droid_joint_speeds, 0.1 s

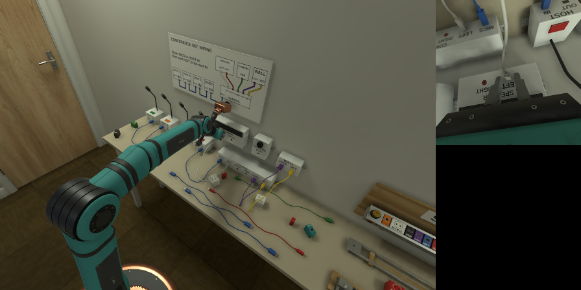R joints -21 4 100 -15 31 20, 812 263 181, 71 14 -69, -19 98 0, 26. Base. Camera 180 -367 880, 53 54 -65, 74 -67 5

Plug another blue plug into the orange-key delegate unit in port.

[-0.02, -0.12, 0.09, -0.07, -0.07, 0.07, 0.76, 0.000, 0.000, 0.00]
